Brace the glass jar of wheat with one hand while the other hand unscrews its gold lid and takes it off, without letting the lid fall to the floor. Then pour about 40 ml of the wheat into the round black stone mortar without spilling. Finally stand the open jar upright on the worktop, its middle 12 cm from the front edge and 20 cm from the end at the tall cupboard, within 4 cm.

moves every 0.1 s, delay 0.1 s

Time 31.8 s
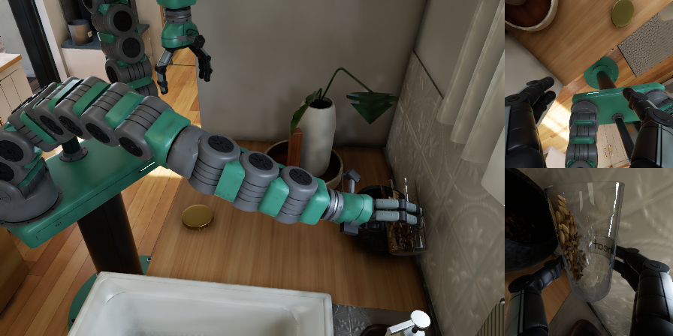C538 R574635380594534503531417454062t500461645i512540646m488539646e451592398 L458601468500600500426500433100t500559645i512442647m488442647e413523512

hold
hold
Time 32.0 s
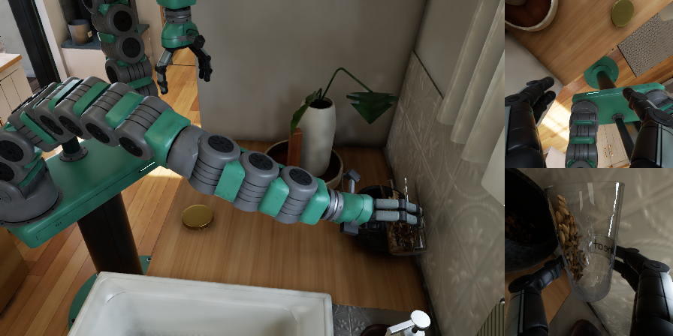C538 R574635380594534503531417454062t500461645i512540646m488539646e451592398 L458601468500600500426500433100t500559645i512442647m488442647e413523512

R494499502503499501500
R487499505506497502500
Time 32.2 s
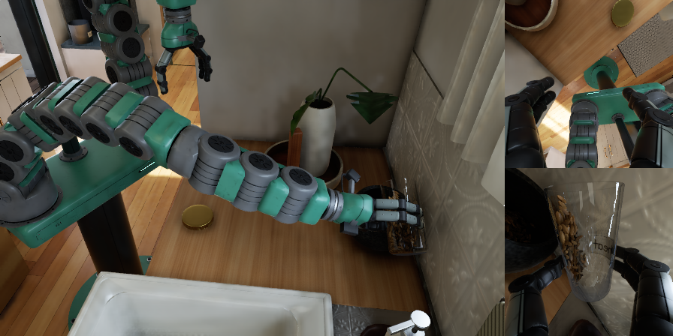C538 R573635380594534504532418453062t500461645i512540646m488539646e451591398 L458601468500600500426500433100t500559645i512442647m488442647e413523512

R479499508509494504500
R474499511512491505500
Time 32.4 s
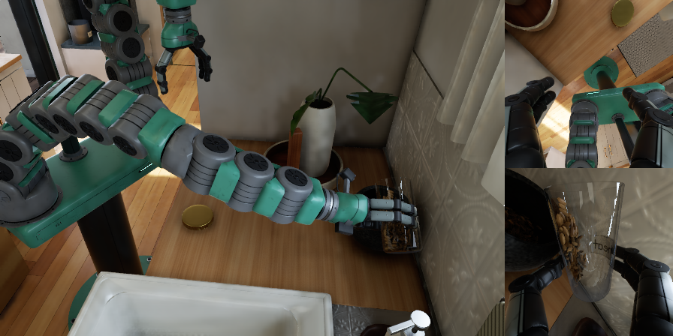C538 R569635382593536509535421449062t500461645i512540646m488539646e447589395 L458601468500600500426500433100t500559645i512442647m488442647e413523512

R469499513515490506500
R467499513515490506500
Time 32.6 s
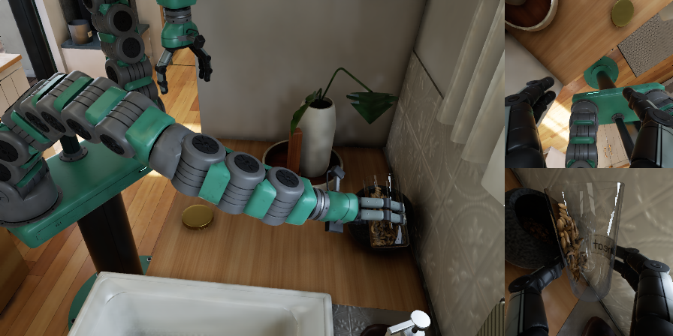C538 R562635385591538519542428444062t500461645i512540646m488539646e443586391 L458601468500600500426500433100t500559645i512442647m488442647e413523512

R467499513515490507500
R466500514516489507500
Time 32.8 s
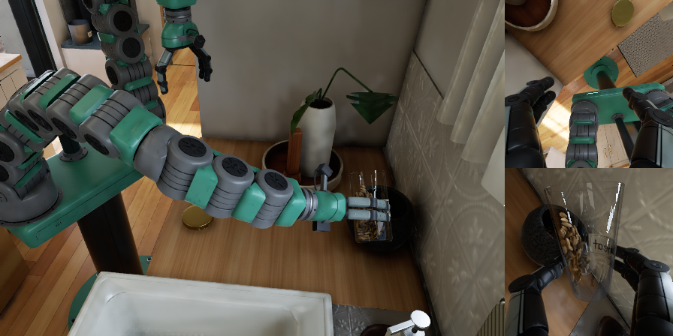C538 R555635388587539529548437440062t500461645i512540646m488539646e439584388 L458601468500600500426500433100t500559645i512442647m488442647e413523512

R466500514516489507500
R465500517516489506500
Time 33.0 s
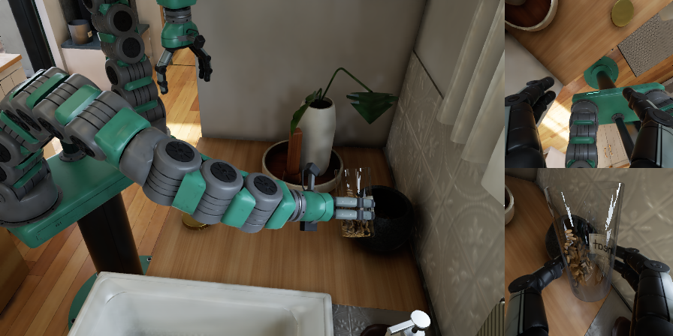C538 R548635392583539539556446437062t500461645i512540646m488539646e435583384 L458601468500600500426500433100t500559645i512442647m488442647e413523512

R463501521516489506500
R460503525515489506500
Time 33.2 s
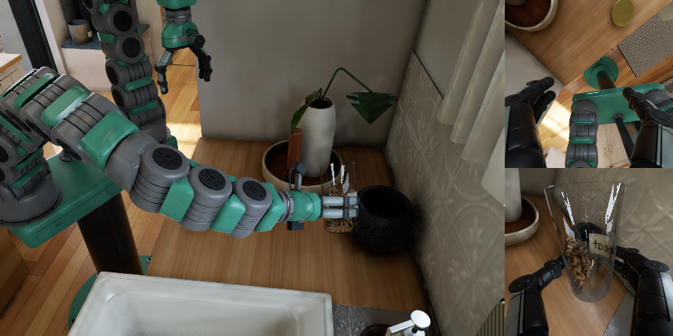C538 R540635396579537549562455435062t500461645i512540646m488539646e431582381 L458601468500600500426500433100t500559645i512442647m488442647e413523512

R459505529514490506500
R460505533513490506500
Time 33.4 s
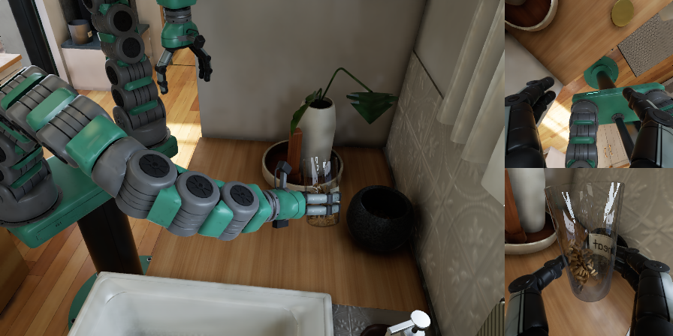C538 R532636402574535558567464435062t500461645i512540646m488539646e427582378 L458601468500600500426500433100t500559645i512442647m488442647e413523512

R461505536512491505500
R462507537511492505500e485498498
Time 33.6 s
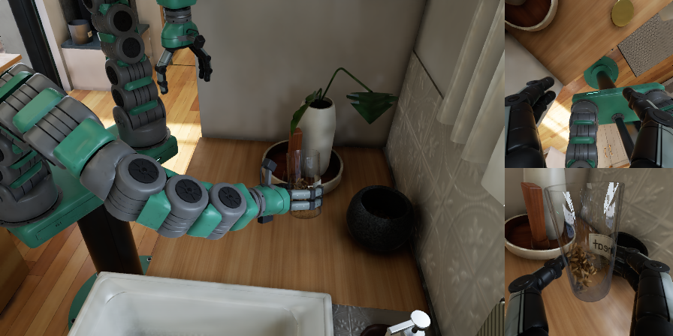C538 R523638410569532565572472437062t500461645i512540646m488540646e423582377 L458601468500600500426500433100t500559645i512442647m488442647e413523512

R463508537509493504500
R463509538508493504500
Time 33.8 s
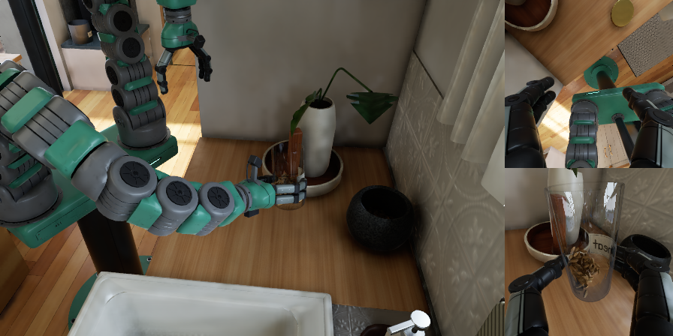C538 R516639418566529570575478438062t500461645i512540646m488540646e419581378 L458601468500600500426500433100t500559645i512442647m488442647e413523512

R463508539508493504500
R464507538508494503500
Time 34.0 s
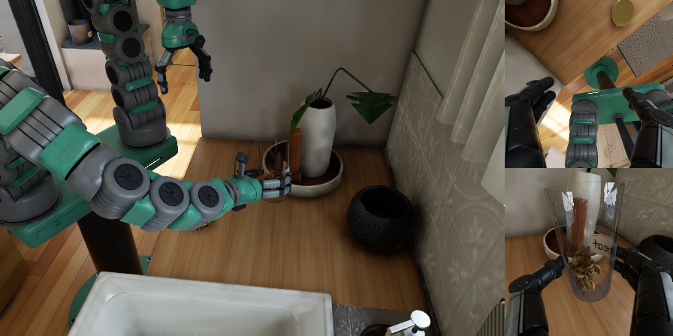C538 R508641427562527574578483440062t500461645i512540646m488540646e416582378 L458601468500600500426500433100t500559645i512442647m488442647e413523512

R464508539508494503500
R464508539508493504500
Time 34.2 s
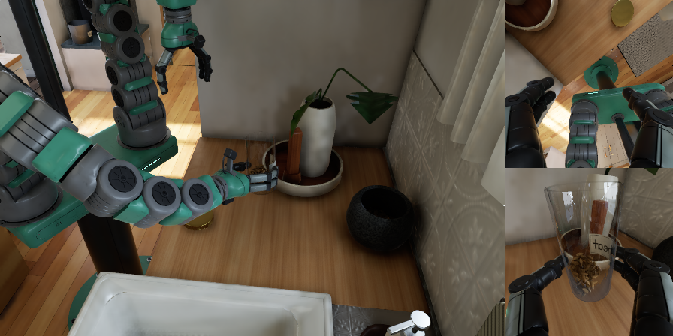C538 R501643435559524577580488442062t500461645i512540646m488540646e412584377 L458601468500600500426500433100t500559645i512442647m488442647e413523512

R464508540508493504500
R465507538508494503500e493511501
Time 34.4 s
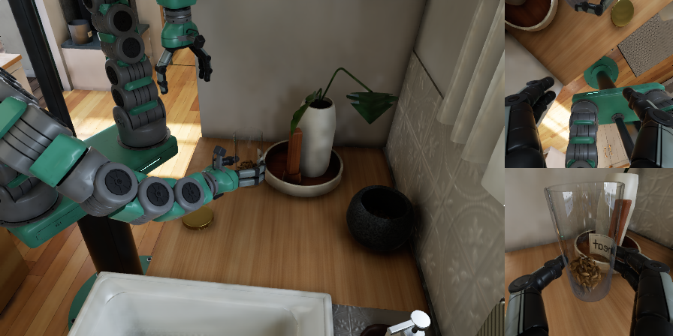C538 R493645443555521581583494445062t500461645i512540646m488540646e410587377 L458601468500600500426500433100t500559645i512442647m488442647e413523512

R469508533507495503500
R475510526505495502500
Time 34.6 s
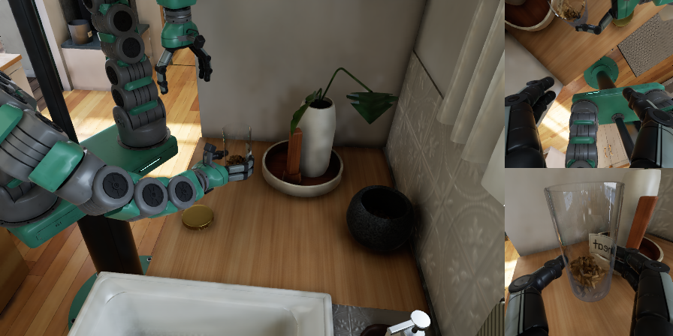C538 R486647451553517583585498447062t500461645i512540646m488540646e408589377 L458601468500600500426500433100t500559645i512442647m488442647e413523512

R481514521503496501500
R485517516
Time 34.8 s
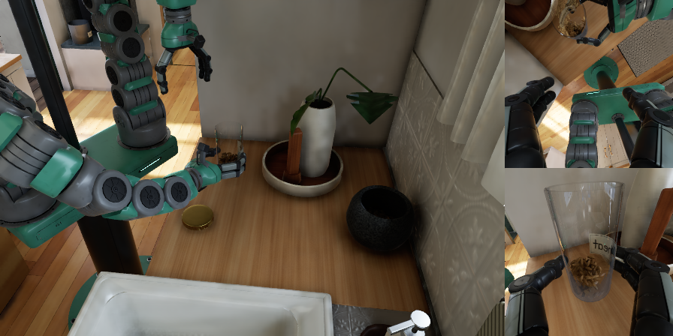C538 R482649455551516585586500449062t500461645i512540646m488540646e407593377 L458601468500600500426500433100t500559645i512442647m488442647e413523512

R489517512
R492514508
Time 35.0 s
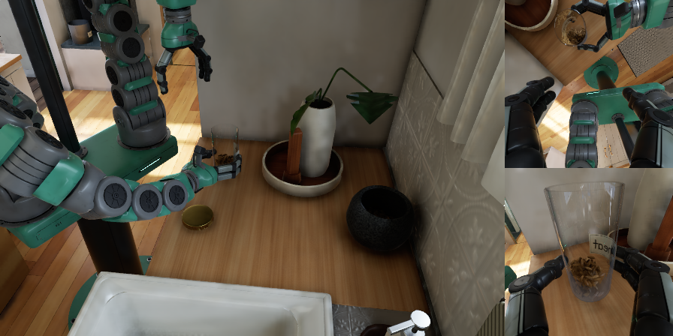C538 R480653458550515585586500449062t500461645i512540646m488540646e407597376 L458601468500600500426500433100t500559645i512442647m488442647e413523512

R496511504
R498509501
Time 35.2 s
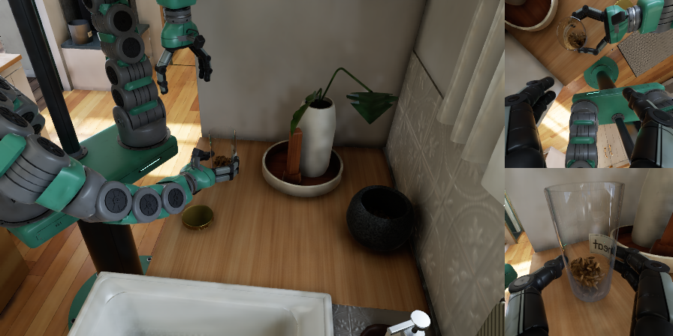C538 R479656459550515585586500449062t500461645i512540646m488540646e407600375 L458601468500600500426500433100t500559645i512442647m488442647e413523512

R500506500
hold
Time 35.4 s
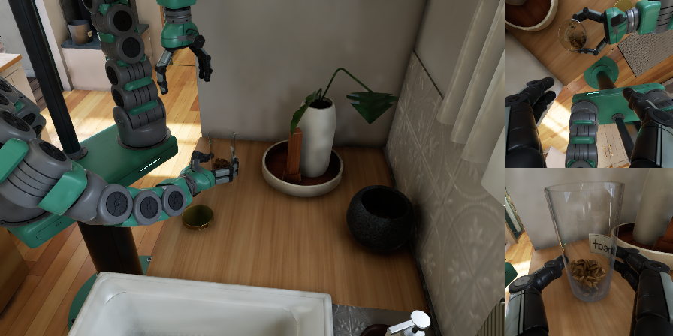C538 R479657459550515585586500450062t500461645i512540646m488540646e407601375 L458601468500600500426500433100t500559645i512442647m488442647e413523512

hold
hold
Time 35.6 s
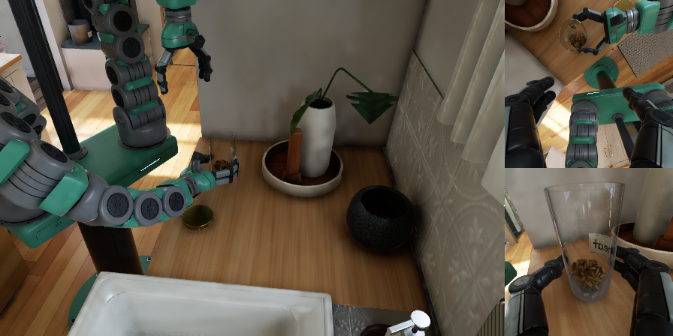C538 R479657459550516585586500450062t500461645i512540646m488540646e407601375 L458601468500600500426500433100t500559645i512442647m488442647e413523512

Rt500521496i500483498m500482498
Rt500502500i500498500m500498500
